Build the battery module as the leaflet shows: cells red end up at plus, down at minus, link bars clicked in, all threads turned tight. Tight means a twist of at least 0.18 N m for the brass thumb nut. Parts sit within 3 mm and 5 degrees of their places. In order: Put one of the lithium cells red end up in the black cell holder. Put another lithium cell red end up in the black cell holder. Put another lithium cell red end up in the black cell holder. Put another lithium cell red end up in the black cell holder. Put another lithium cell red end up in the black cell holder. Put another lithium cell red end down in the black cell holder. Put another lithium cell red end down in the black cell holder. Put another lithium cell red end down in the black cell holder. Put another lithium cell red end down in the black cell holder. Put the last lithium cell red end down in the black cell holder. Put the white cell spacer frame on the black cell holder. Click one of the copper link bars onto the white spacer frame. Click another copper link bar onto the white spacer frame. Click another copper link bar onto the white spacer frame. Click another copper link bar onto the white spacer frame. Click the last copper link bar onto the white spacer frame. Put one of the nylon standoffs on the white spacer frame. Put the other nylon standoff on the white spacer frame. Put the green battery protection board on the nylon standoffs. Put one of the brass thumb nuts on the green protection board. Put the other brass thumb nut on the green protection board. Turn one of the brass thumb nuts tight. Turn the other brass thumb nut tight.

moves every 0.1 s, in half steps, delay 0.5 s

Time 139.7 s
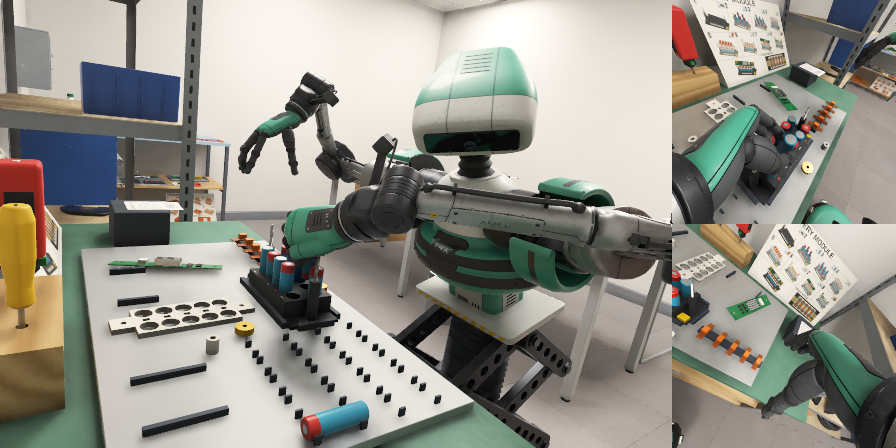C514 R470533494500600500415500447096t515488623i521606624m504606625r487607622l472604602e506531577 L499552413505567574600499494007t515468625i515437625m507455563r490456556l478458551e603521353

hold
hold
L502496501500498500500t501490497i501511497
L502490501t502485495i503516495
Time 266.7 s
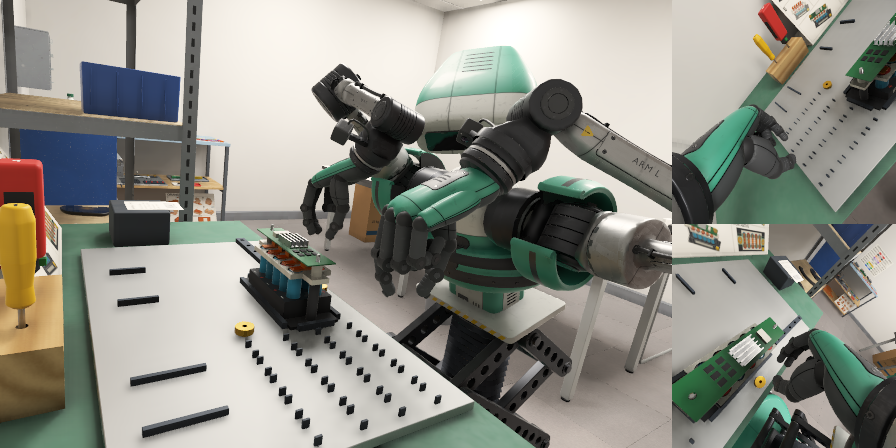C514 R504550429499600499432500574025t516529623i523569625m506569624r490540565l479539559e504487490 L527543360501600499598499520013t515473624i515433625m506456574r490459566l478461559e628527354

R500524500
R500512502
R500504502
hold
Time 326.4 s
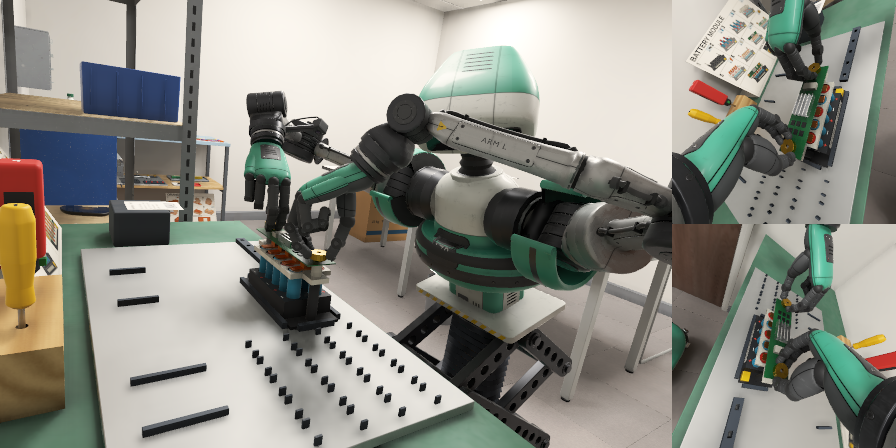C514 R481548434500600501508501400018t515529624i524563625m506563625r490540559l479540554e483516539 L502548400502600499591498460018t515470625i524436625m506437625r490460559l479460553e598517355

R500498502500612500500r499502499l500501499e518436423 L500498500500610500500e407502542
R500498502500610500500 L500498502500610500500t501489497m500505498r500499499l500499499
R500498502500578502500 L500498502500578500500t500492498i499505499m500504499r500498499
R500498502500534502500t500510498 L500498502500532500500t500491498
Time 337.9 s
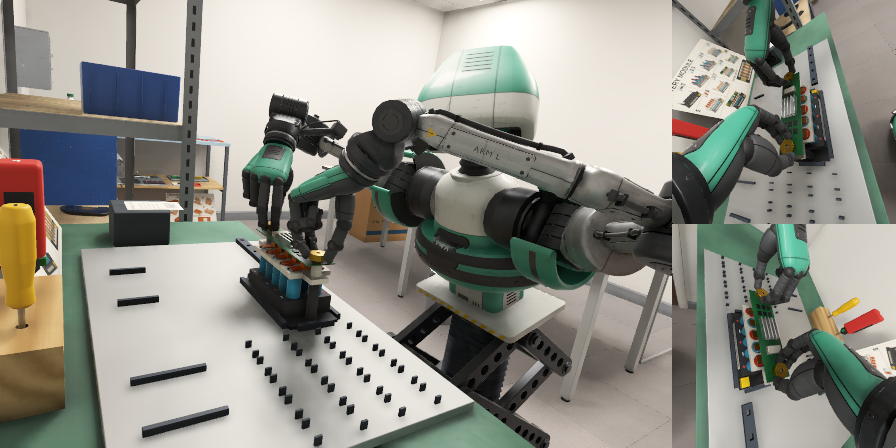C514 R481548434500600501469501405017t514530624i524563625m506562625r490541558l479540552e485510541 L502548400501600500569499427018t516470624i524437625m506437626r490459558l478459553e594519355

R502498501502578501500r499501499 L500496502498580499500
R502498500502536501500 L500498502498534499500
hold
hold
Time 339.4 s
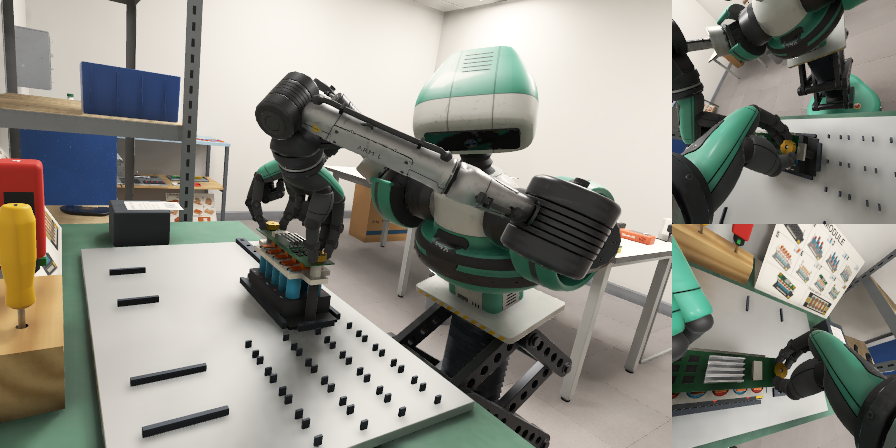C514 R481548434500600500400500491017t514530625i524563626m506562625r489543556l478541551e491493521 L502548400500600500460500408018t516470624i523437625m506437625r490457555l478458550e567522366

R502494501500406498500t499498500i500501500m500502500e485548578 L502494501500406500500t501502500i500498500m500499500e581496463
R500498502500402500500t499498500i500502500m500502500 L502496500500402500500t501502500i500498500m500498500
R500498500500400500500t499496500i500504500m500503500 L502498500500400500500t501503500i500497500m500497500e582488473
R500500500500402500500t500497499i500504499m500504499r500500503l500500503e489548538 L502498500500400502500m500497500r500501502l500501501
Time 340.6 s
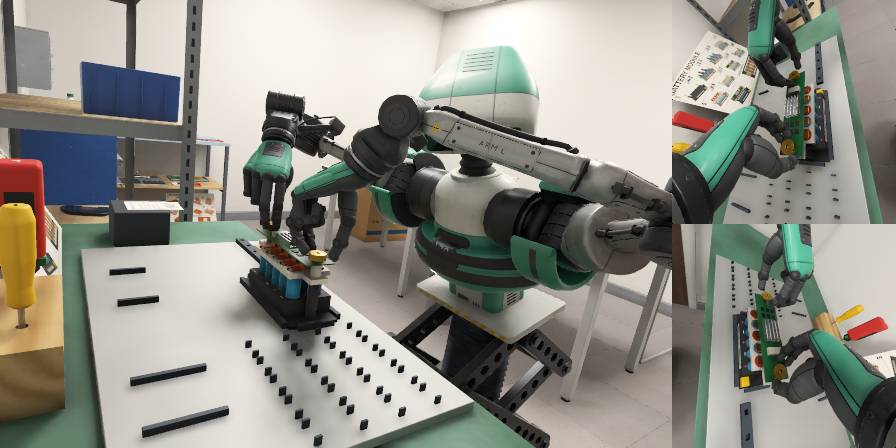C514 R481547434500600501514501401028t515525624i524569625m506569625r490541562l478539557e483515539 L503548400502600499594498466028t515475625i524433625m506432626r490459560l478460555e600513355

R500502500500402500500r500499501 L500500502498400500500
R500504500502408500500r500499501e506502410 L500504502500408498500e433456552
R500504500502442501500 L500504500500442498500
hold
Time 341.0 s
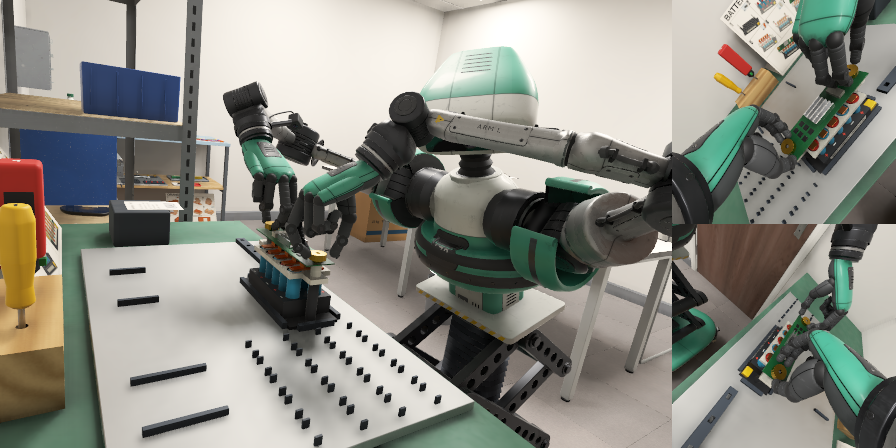C514 R481547434500600500578500437027t515526625i524568625m506568625r490541565l478539559e479519524 L503548400501600500592499538028t515475625i524432625m506432626r490459565l479461559e596503360

R502502501500498502500 L502502501
R500504502 L502504501
L500504502
hold
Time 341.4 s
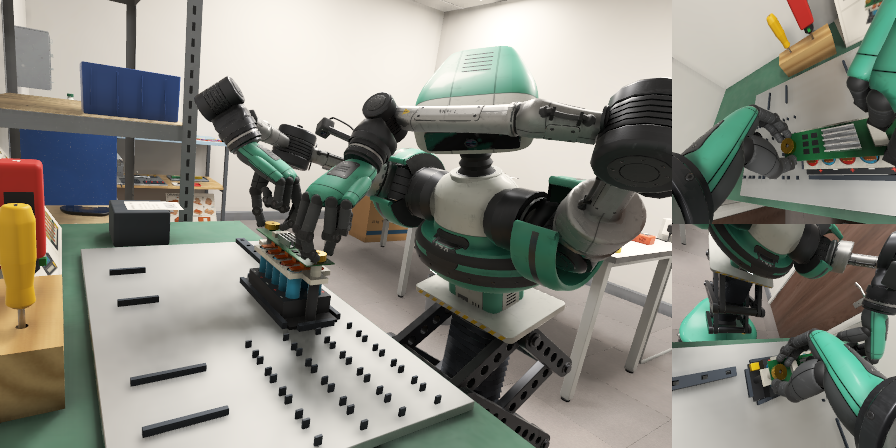C514 R481547434500600500600500494027t515525625i524568625m506568625r490540566l479539559e479520508 L502548400501600500553500585028t515475625i524432625m506432626r490459566l479461559e585494369

hold
hold
Rt500500499
hold
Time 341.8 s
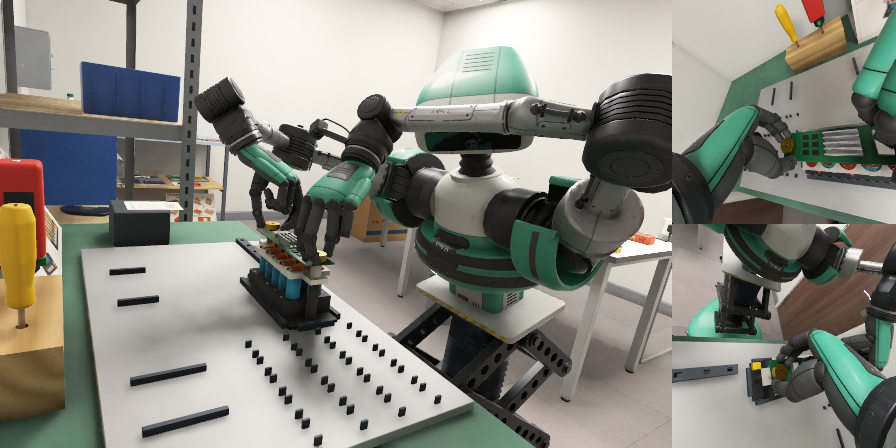C514 R481548434500600500600500495028t515525625i524568625m506568625r490540566l479539559e479520507 L503549400501600500552500585028t515475625i524432625m506432626r490459566l479461559e584494370

Ri499499500 L498500500
R500502500
hold
Rt500500501
hold
Rt500501500i500497500m500498500 Lt500496500i500503500m500503500
R500498498t500506500i500495500m500496500 L500500498t500494500i500505500m500505500
R500496498500504502500m500496500 L500500498500504500500t500498500m500505500
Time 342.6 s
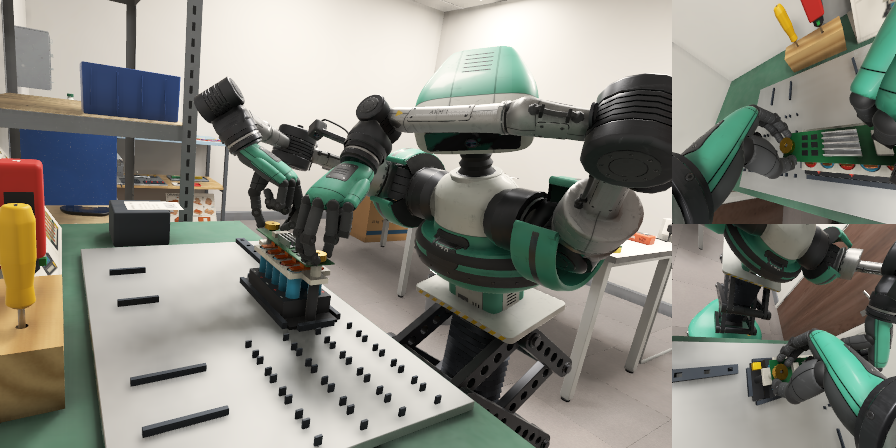C514 R481548434500600500600500495028t515525625i523568625m506568625r490540566l479539559e479520507 L502549400501600500553500585028t515475625i524432625m506432625r490459566l479461559e584494370

R500496500500506500500t501500500i500495500m500495500 L501500498500506500500t500496499i500501500m500501500
R500498502500506500500t500499499i500495500m500495500 L502500500500506500500t502482495i499506498m500506497r500500499l500499499
R500498500500506500500i500499499m500495500 L500500500500506500500t504469488i498513495m500512494r500500497l500499498
R500498500500508500500t500510498i500496499m500498499r500500499 L500500500500508500500t505460482i497518493m499517491l501500497
R500500500500514500500t502525493i499490496m500492495r500500497l500500498 L500500500500512500500m499516492r500500497l501500497
R500500500500520500500t504536486i497483494m499486492 L500498500500520500500t506461483i497519494m499516493r500500497
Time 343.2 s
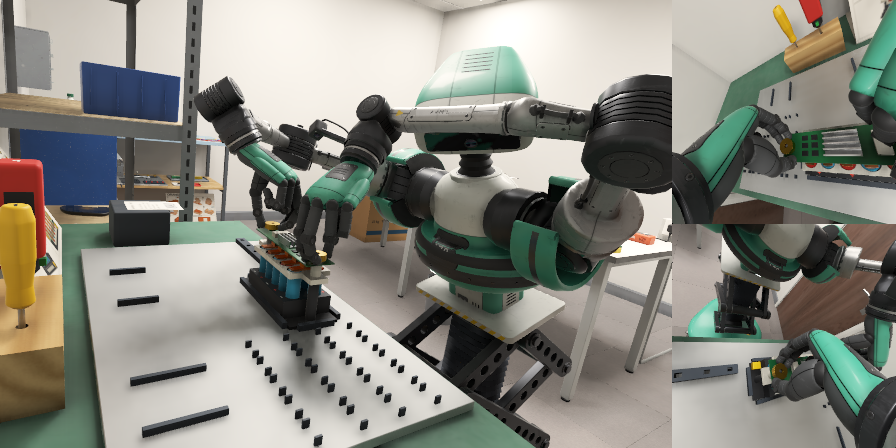C514 R481548434500600500600500493021t515527625i523563626m506564625r490540566l479539559e479520508 L502549399501600499555500584025t514475625i524435626m506436626r490459566l479461559e584494369

R500498500500536500500m499485492r500500497l501500497 L500498500498538500500i498519493l500500498
R502498500498552500500t503525491i498488496m499488495r500500497e497496552 L500498500498554500500t506467485i498519493r499500497l500500498
R502498500498560500500t503528489i498486495m500486494r500500497l501501498 L499498502500562500500e542530469
R502500500500560500500t504532487i498484494m500485493r500500497l500500498 L499498502502566501500r500499497l500499498
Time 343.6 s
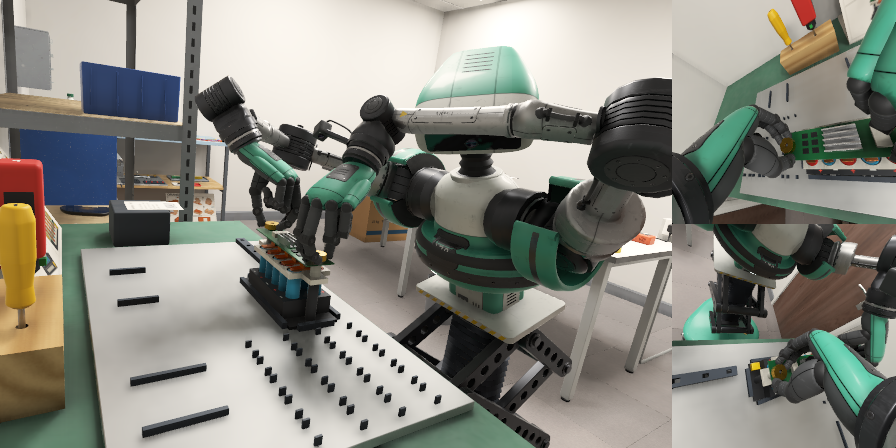C514 R481547434500600500599500486018t515528624i524561625m506562625r490540565l479539559e479520510 L503549400502600500560499580020t513472624i523435625m505438624r491459563l479461556e586495368

R500500498500560500500t504526491i498489496m500488495r500500497l500500498 L500498502500566502500
R500500498498562500500t505529488i498488495m499486493l500500498 L500498502500564500500e532530480
R500498500498562500500t506533486i497486494m499485492r500501497l500501498 L499498502500564500500i496520492r500499498l500499499
R500498500498556500500t507536483i497485493m499483491l500501498e510484547 L499498502500562500500
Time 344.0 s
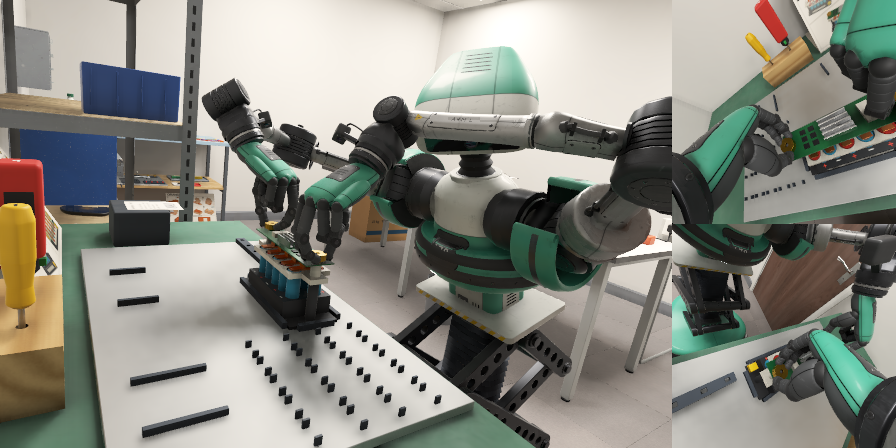C514 R481547434500600500588501453016t514530624i524560625m506562625r490540562l479540556e479520519 L503549399502600499584499553015t514467624i524436625m505439624r490460559l479461554e593501362

R500498500498538500500l500501498 L500498502502542500500
R500498500500518500500i497486494r500501499 L501498504502518500500t500468485r499499499l500499499
R500498500500508500500t510536484m498482491l500501499 L501498504500508500500
R500498500500506500500 L501498504500506500500t498468485
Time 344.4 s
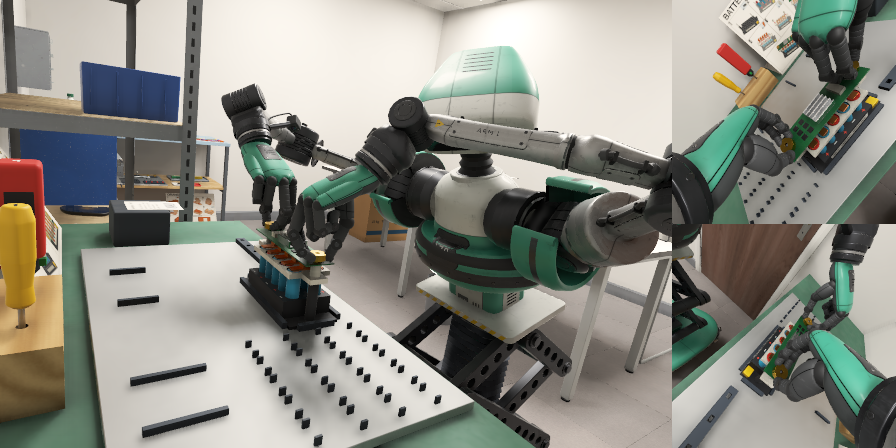C514 R481547434500600501558501418016t512530624i524559625m506562625r490540559l479540553e480519531 L502549399501600499600499508014t517467624i525436625m504440624r490459557l479460552e600508357

Rt511536484m497481491r499501499
Lt497468485
Rt512536483r500502499
hold
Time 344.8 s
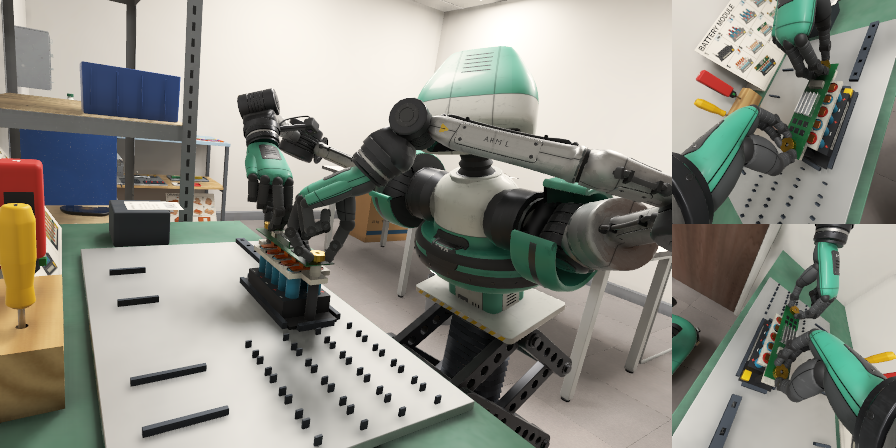C514 R481548434500600500541500409015t511530624i525558624m508563625r490541557l478541551e481517535 L502549399501600499599499487014t519467624i524435625m504441624r490457556l478458551e601511356

Rt509528489i497489496m500488494r500501500 L501498504500502500500t496468485m501512494
Rt502510498i498496499m500496499r500499500 L501498504500510500500
R502498500t499499500i499500500m500501500 L501498504500520500500
Rt499499500i500501500m500502500 L501498504502528500500
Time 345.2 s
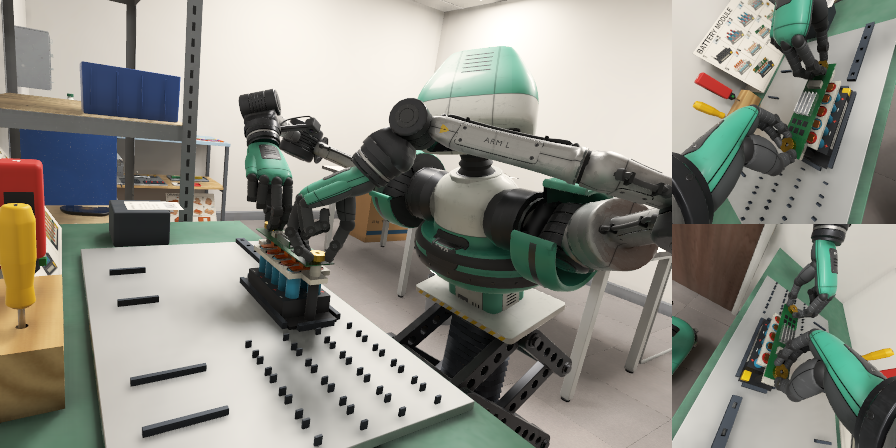C514 R481548434500600500540500408014t512530624i525558624m505561624r490542556l478542551e481517535 L502549399501600499599499486014t518467624i524436625m504441624r490457556l478458551e601511356

Rt500499500i500502500m500502500 L501498504502534500500
Rt500499500i500502500m500503500 L500498502500538500500t496468485e493510498
Rt501496499i500506499m500506500r500499502l500499501 L501498504500538500500
Rt502496499i500507500m501505500r500499504 L501498504500526500500
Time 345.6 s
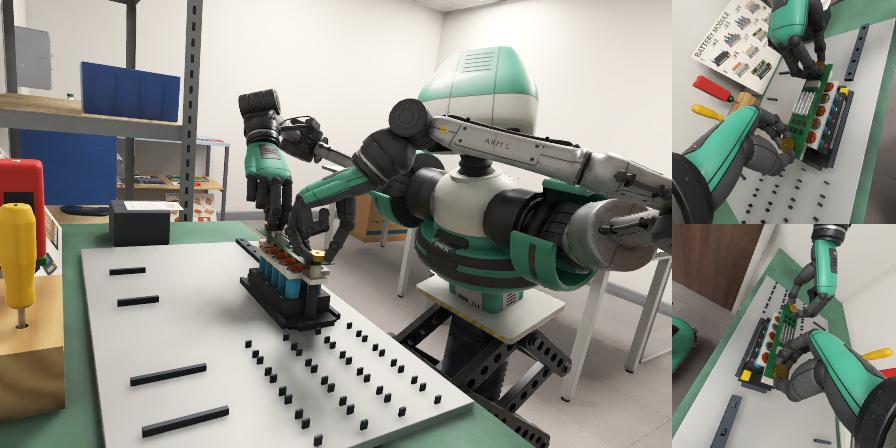C514 R481547434500600500540500408017t512528624i525559625m505562625r490542556l478542551e481517535 L502549399501600499598499479014t517467624i524436625m505440624r490457556l478458551e601512356

Rt502498500i499506500l501498505 L501498504500514500500
Rt502500501i499503501r500499506l501499504 L500498502500508498500
Rl501498504 L500498502500506498500t496469485
Rt501501500r500500504l501498503
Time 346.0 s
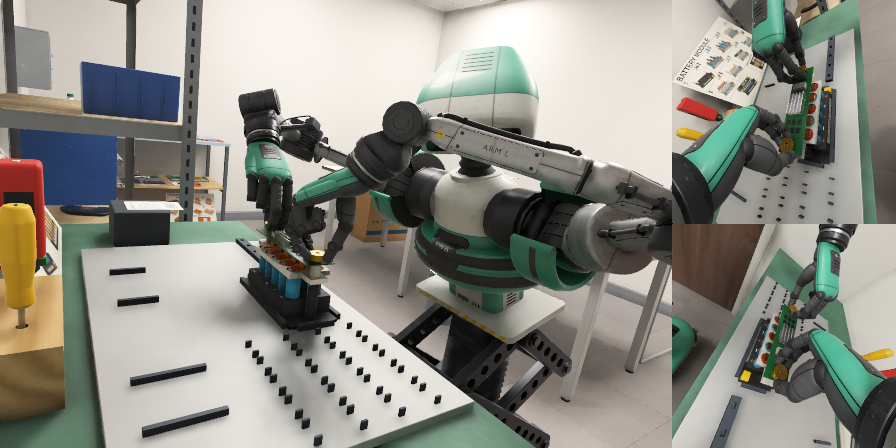C514 R481547434500600500540500408023t512526624i525562625m505566625r490542556l478542551e481517535 L502549399500600500589500454014t517467624i524436625m505440624r490457556l478458551e599515355

Ri500501500r500500502l500499503
Rr500500502l500500502
Rr500500502 L500498502
Rt500502500i499497500m500498500l500501501
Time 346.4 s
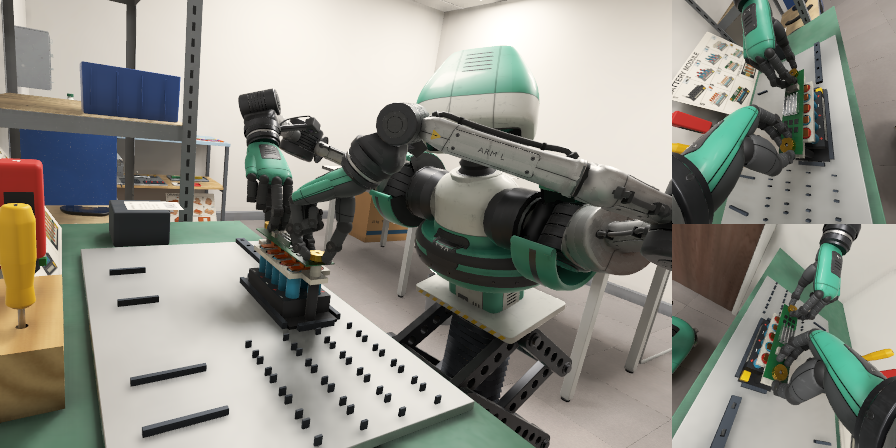C514 R481547434500600500540500408030t515524624i524568625m506569625r490540563l479539556e481517535 L502549399501600500585499447014t515467624i524436625m505440624r490457556l478458551e598516355

R500500500500502500500t500508500i499492500m500492500 L500498502500502500500
R500500502498504500500t500503500i500498500m500499500 L500498502500504500500
R500500502498506500500t501514496i499495498m500495498r500500498l500500499 L500498502500506500500
R500500500500506500500t503526490i499490496m500491495r500500497l501500497 L500498502500506500500
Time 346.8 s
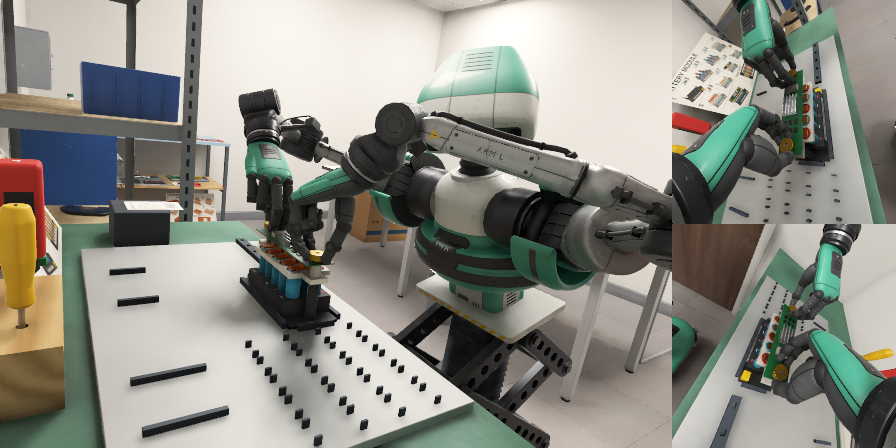C514 R481547434500600500540500408029t515524624i524569625m506569625r490540566l479538559e481517535 L502549400501600500585499447015t514467623i524436625m505439624r490457556l478458551e598516355

R500498500500506500500t504535484i498485494m499485493 L500498502500508500500
R502498500500508500500t504532485r500500497l501501497 L500498502500510500500
R501498498500512500500t504533485i497485495m499486494r500500497 L500498502500514500500
R501496498500516500500m500486494l500500498 L500498502500518500500
R501496498498520500500r500500497l500500498 L500498502500520500500
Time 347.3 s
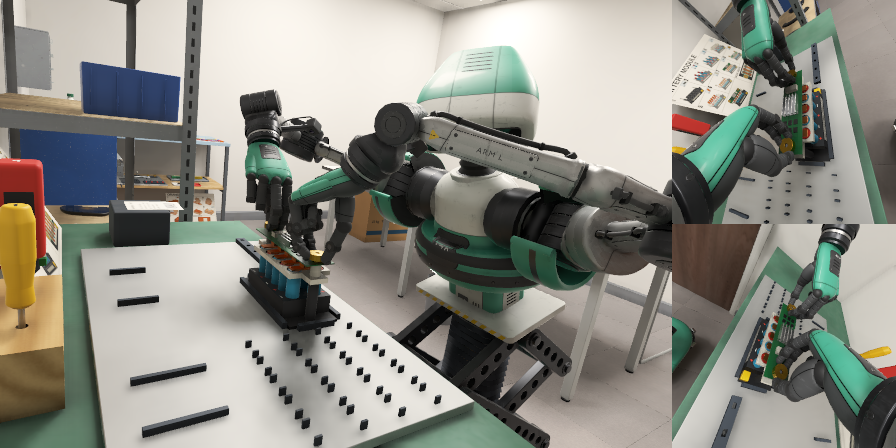C514 R481548434500600500537500407019t515529624i523563624m506564624r490540565l478539559e482517536 L502549400501600500583499445015t514467624i524436625m505439624r490457556l478458551e598516355

R501498498498522500500t506533485l500500498 L501498504500520500500
R501498498500522500500 L503498503500520500500t495468485
R500498498500520500500t508533485r499501497l500501498 L503498503500520500500e490500500
R500498498500520502500 L502498501500520500500
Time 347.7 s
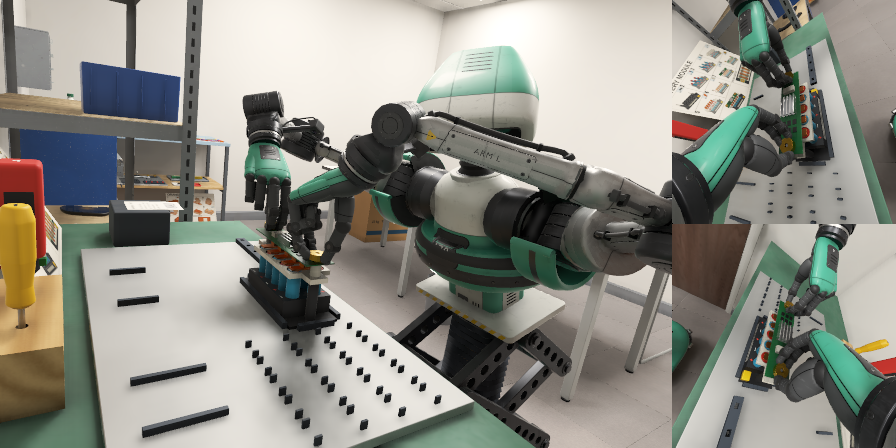C514 R481548434500600500530500405016t514532623i524562624m505562623r491540561l479540555e482516538 L502549400501600500579499439015t514467624i524436625m505440624r490457556l478458551e597517355

R500498498500522502500 L501498504500520500500
R500498498498522500500t510533485i498485494r500501499l500501499 L500498502500520500500
R500498498498520500500 L502498501500520500500
R500500500500498500500 L500498502500498500500
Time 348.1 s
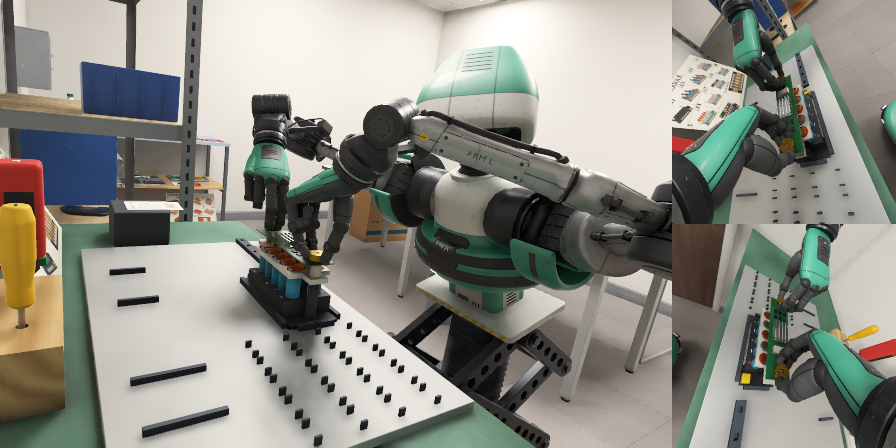C514 R481548434501600500515500401016t511531623i523562624m506563624r491540559l479540553e483515540 L502549399500600500570500429015t515468624i524436625m505440624r490457556l478458551e595518355

Rt511533485r500502499 Lt515474488i497517494
R502498501 L505498497t516483493i497517494m500512494
Ri496482493
Lt514486494i498517494m499515493
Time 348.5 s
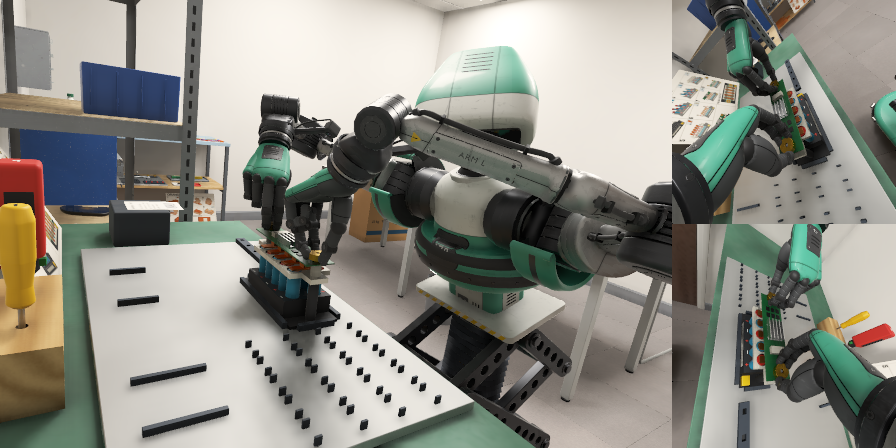C514 R481548434500600500500500400015t511531623i524562624m506562624r490541557l478541551e484514541 L502549399500600500560500420010t506464622i524436625m505442624r490457556l478458551e592519355

Lt514488495i498516494m498515494
L502498500500500500500t512494499i498513496m498512495
Lt512494499m498513495
hold
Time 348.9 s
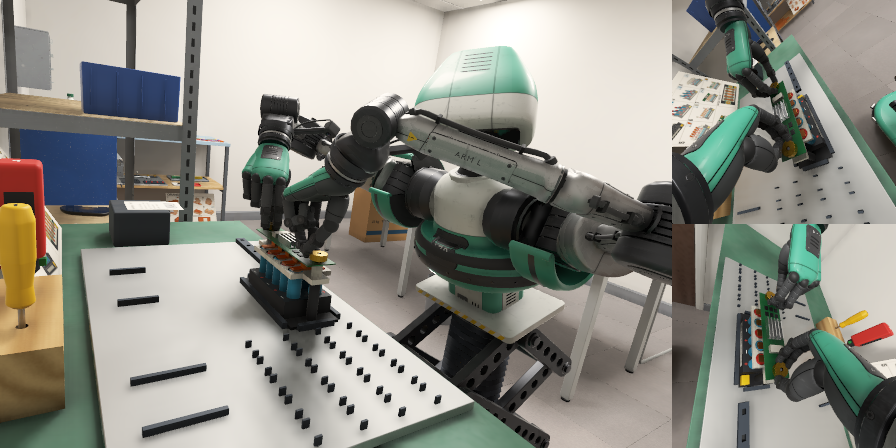C514 R481548434500600500503500400015t513533623i524563625m506563624r490543556l478542551e484515541 L501549400500600500562500422000t503447615i523441624m507442623r490457556l478458551e592519355

Lt512492497i498512495m499513494
L505502495t513491497
Lt512496499i499509496m500510495r500500501l500501501
Lt510510504i500499499m501500498r500501504l500500503
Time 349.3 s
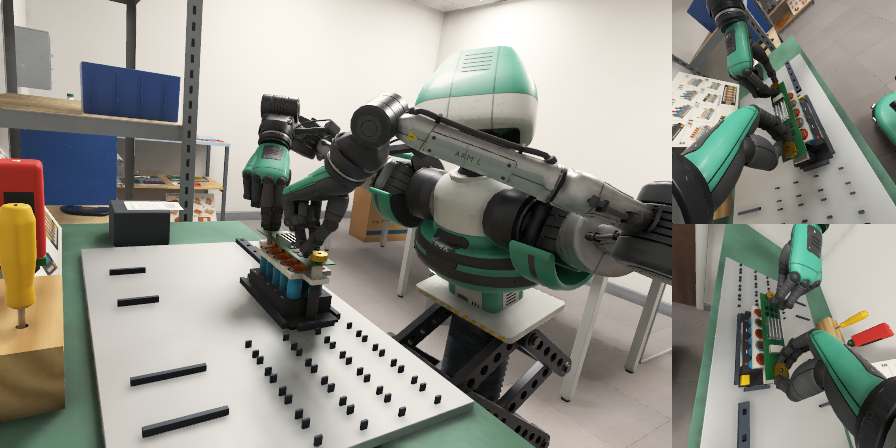C514 R481548434500600500503500400016t513532623i523564625m506562624r490543556l478542551e483515541 L501549401500600500562500422000t504448617i523443625m506442625r490457556l478458551e592519355

Rt510532485 Lt509524506i500490500m501491500r500502509l501502507
Lt508528507i501488501m500489501r500501506l501502507
Lt509532508i500489501
Lt511535508i500495500r500500502
Lt514537508m500499499
Lt517540507r500500502
Lt519542507r500500501
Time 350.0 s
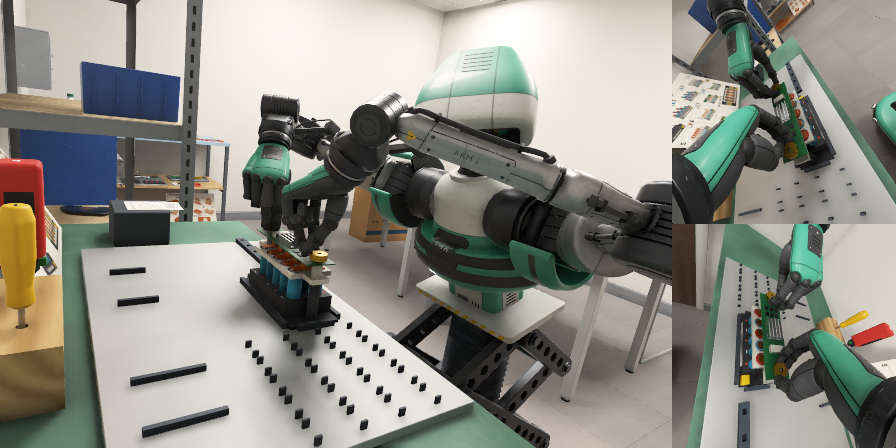C514 R481548434500600500503500400016t514532623i523564625m506562624r490543556l478542551e484515541 L500548401499600500562501422000t507450616i524438624m507437625r490459562l478460556e592519355

R502500500 Lt521544506r500501501
Lt522544505
Lt523545504
Lt523546503
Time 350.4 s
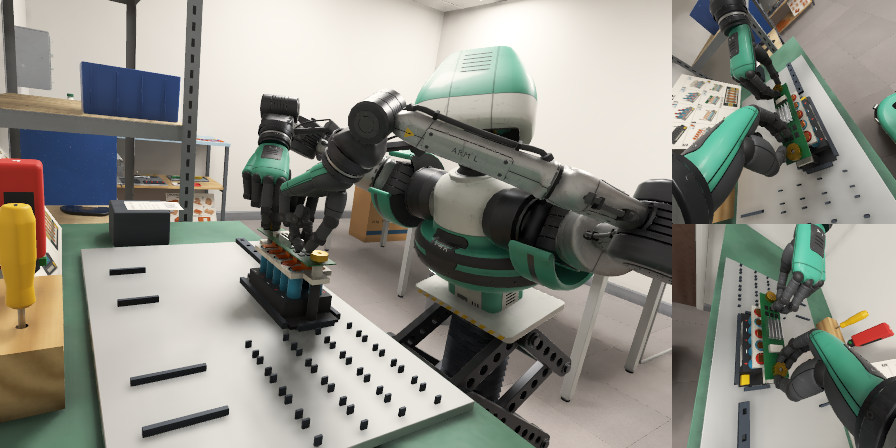C514 R481548434500600500503500400015t515533623i523564625m506562624r490543556l478542551e484515541 L500548401498600500562501421011t508457618i524431625m506431625r490459565l478461559e591518355

Lt523547503
L505498497500500500500t523547502
Ri498480492m499488495 Lt522547502
Lt520543500
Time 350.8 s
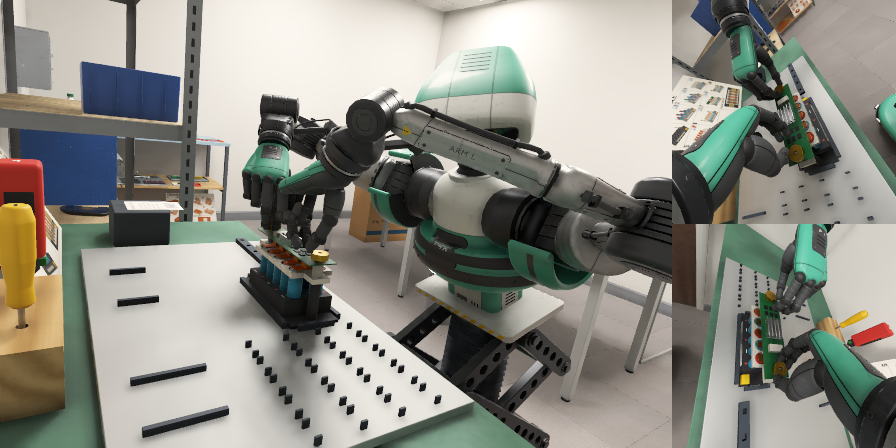C514 R481548435500600500503500400015t516533623i523564625m506561623r490543556l478542551e484515541 L499547401498600500562501421015t511460619i524431625m506431625r490460566l478461559e591518356

Lt499504500
Lt486477502
Lt485471501
Rt506531485m500490495 Lt489478499
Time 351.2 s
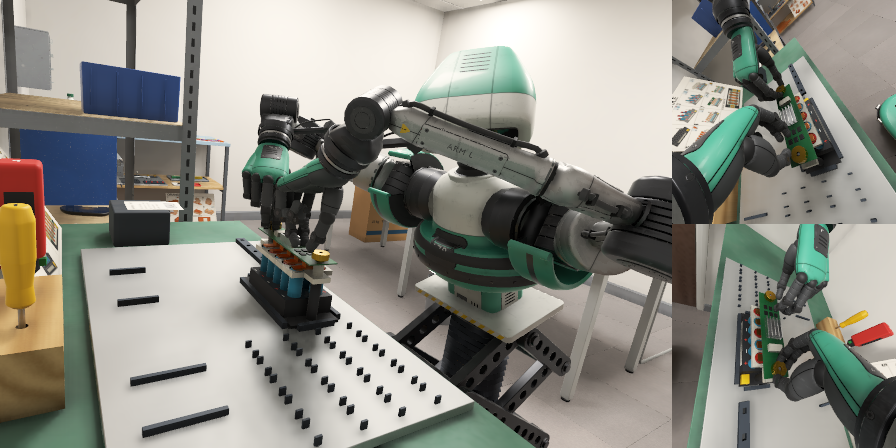C514 R480548435500600500503500400015t516533623i523565625m506561623r490543556l478542551e483515541 L497546402496600500561502421032t519477625i524431625m506431625r490460566l478461559e590518356

hold
Lt498498499
Lt500495499i500502500m500503499r500500499
Lt501493499i500503500r500499498l501500498
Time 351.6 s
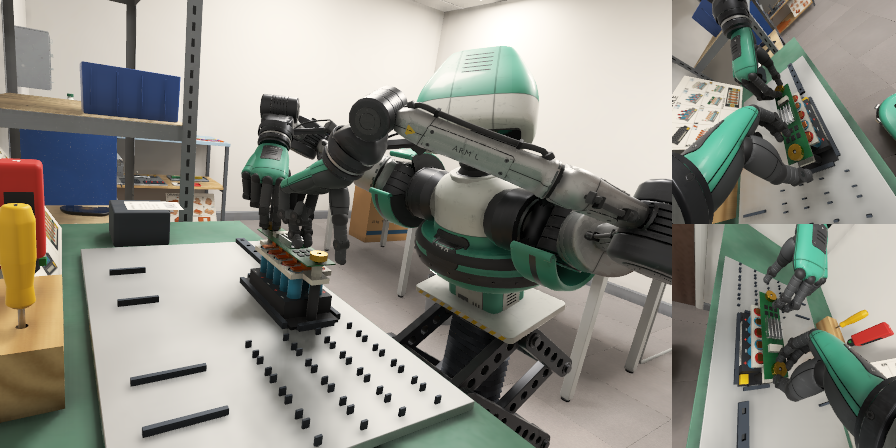C514 R480548434500600500503500400015t516532623i524564625m505560623r490543556l478542551e484515541 L499547401497600500562502421046t522492625i524431625m506431625r490460566l478461559e591518356

Lt501492499i499504500m500503499r500500497
L502500500t500500501i500498500m500497501r500500501l500500501
L507506496500498498500
L513512493499498496500t500503501
L511508493499498496500t501504501
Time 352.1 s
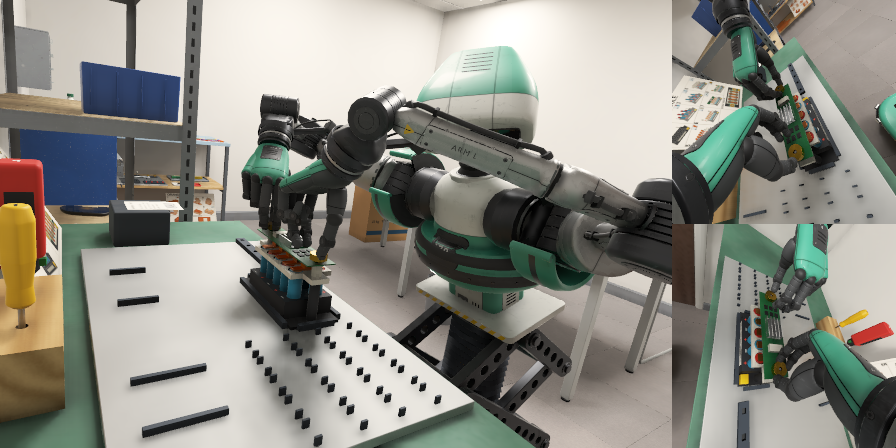C514 R480548434500600500503500400014t516533623i524564625m505560623r490543556l478542551e484515541 L499547401498600500562501421031t515478624i524432625m506432624r490460565l478461559e591518356

L506498499501500498500t502503500
L502482501t501501500
L502476501
Rt505531486i496479492m501490496 L502482500t500499500
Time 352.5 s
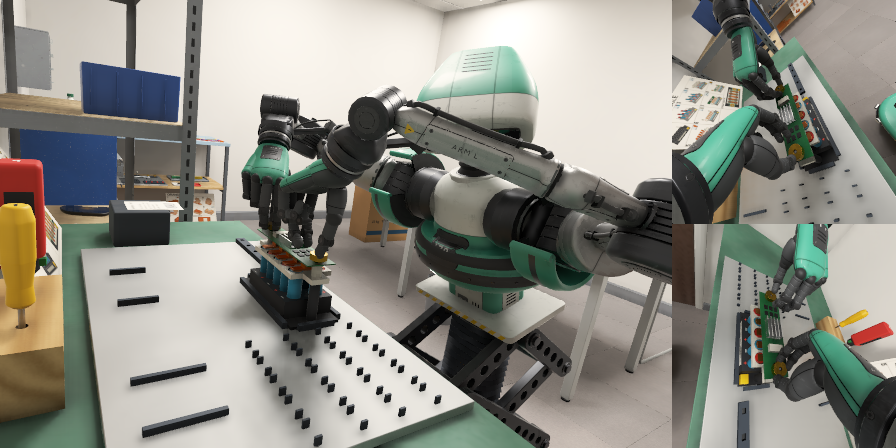C514 R480548434500600500503500400014t516533623i524564625m505560623r490543556l478542551e484515541 L500547400498600500562501422028t514474624i524431625m506430625r490460566l478461559e592519355

hold
hold
hold
L502498500500474500500
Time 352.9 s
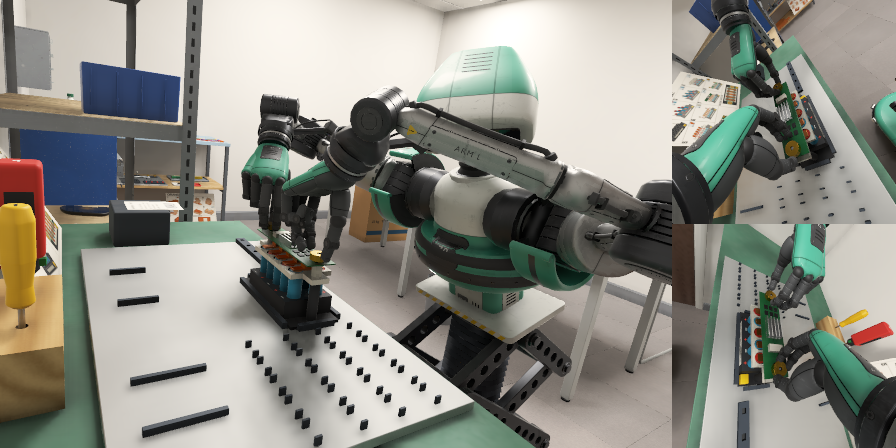C514 R480548434500600500503500400014t516533623i524564625m505560623r490543556l478542551e484515541 L501546400500600500562500422033t515478625i524430625m506430625r490460566l478461560e591518356

L502496500500450500500e531482499
L504494501500442500500
L504494501500442500500
L502496501500442500500e522476505
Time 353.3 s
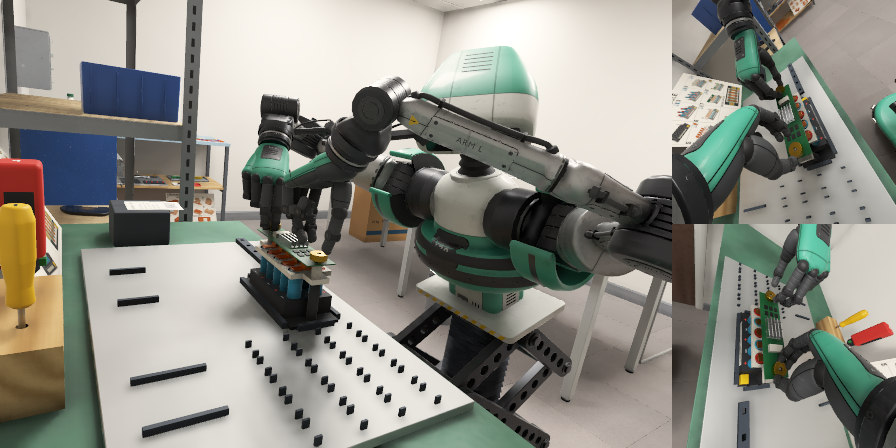C514 R480548434500600500503500400015t515533623i522564625m506561624r490543556l478542551e484515541 L501544400500600500563500422032t515477625i524430625m506430625r490460566l478461560e591518356

L502494500500442500500
L502494501502440500500
L504494501502440500500
L504494501500442500500e494466516
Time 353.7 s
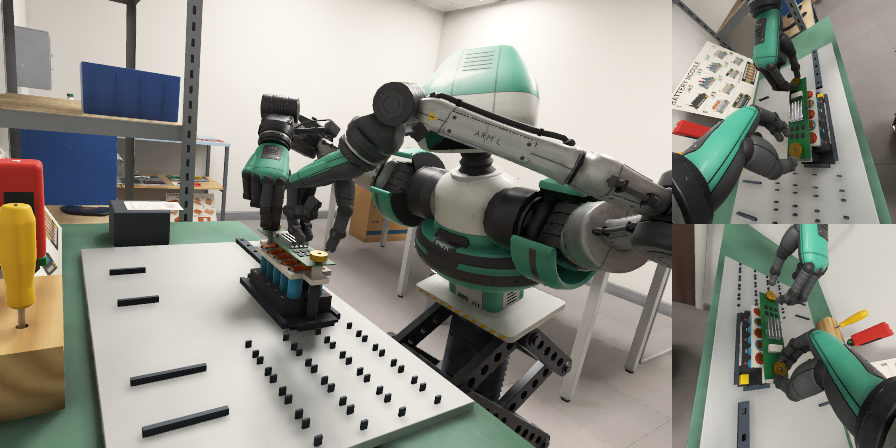C514 R480548434500600500503500400015t515533623i522564625m506561624r490543556l478542551e484515541 L501544400501600500588499453032t515477625i524430625m506430625r490460566l478461560e597514355

L502494501500442500500
L502494501500440500500
L502496501502440500500e477462524
L502496500502442500500
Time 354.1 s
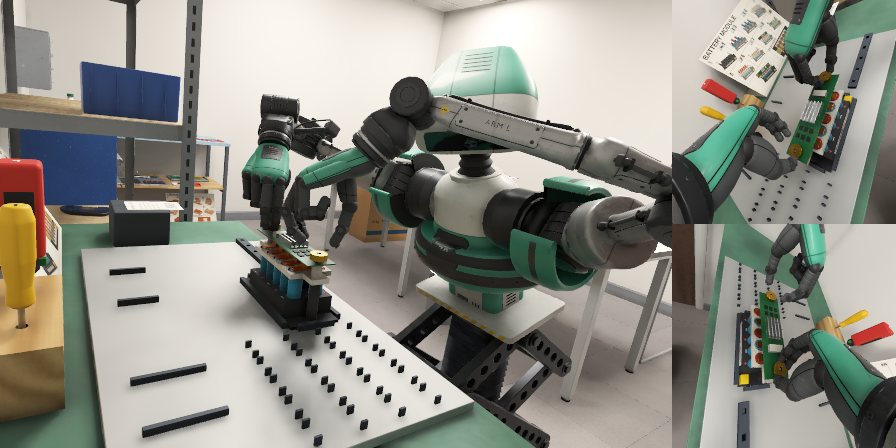C514 R480548434500600500503500400015t515532623i522564625m506561624r490543556l478542551e484515541 L502543400501600500600499496032t515477625i524430625m506430625r490460566l478461560e600508357

L502496500500442498500
L502496501500442498500
L502498501500442500500e465468533
L502506501500450500500
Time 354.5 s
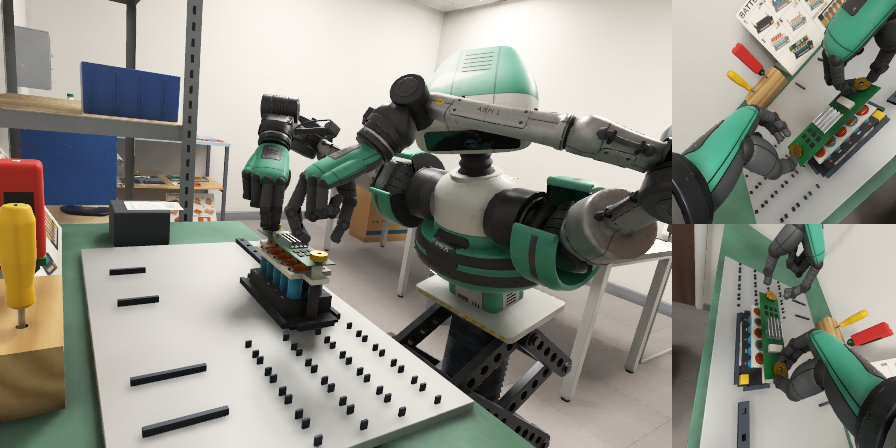C514 R480548434500600500503500400015t515532623i522564625m506561624r490543556l478542551e484515541 L502542399501600501592499540032t515477625i524430625m506430625r490460566l478461560e596501361

L502514501500464500500
L502514500500480500500
L502510500
L502506500
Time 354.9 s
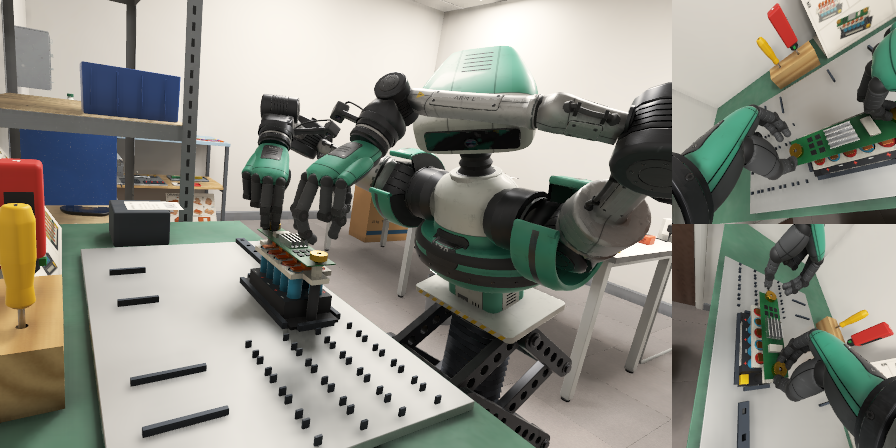C514 R480548434500600500503500400015t515532623i522564625m506561624r490543556l478542551e484515541 L502541399501600501566499575032t515477625i524430625m506430625r490460566l478461560e589494368

Rt505531486
hold
hold
L500506502
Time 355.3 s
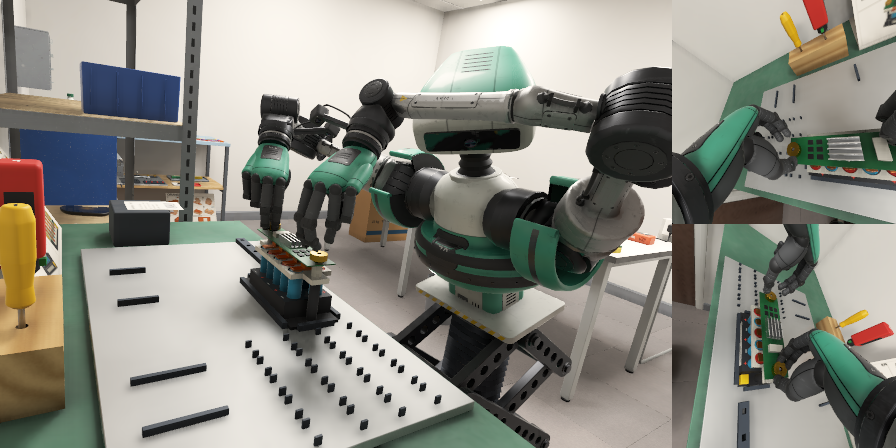C514 R480548434500600500503500400015t515532623i522564625m506561624r490543556l478542551e484515541 L502544399501600501552499586032t515477625i524430625m506430625r490460566l478461560e586492370

L501512504500502498500
L503516503
L502514501
L502510500
L500506500
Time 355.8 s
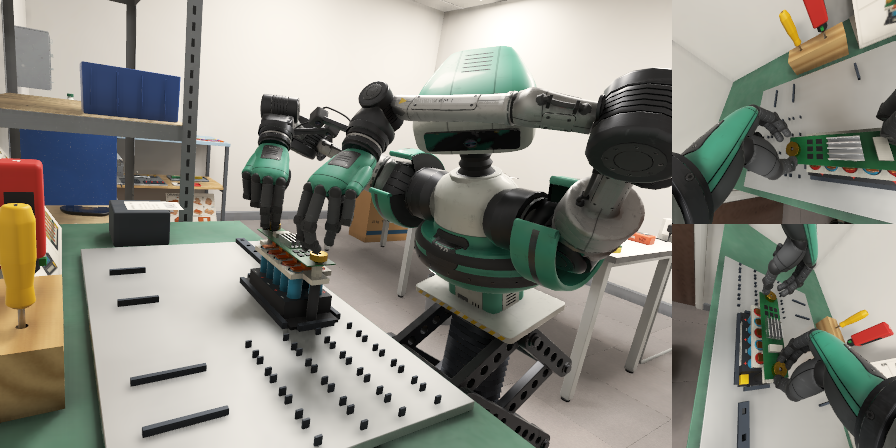C514 R481548434500600500503500400015t515532623i522564625m506561624r490543556l478542551e484515541 L502545399501600501552499585032t515477625i524430625m506430625r490460566l478461560e585493370

hold
hold
hold
Rt502516495i499489497m500495498 L502498500498500500500t500498500i500499501
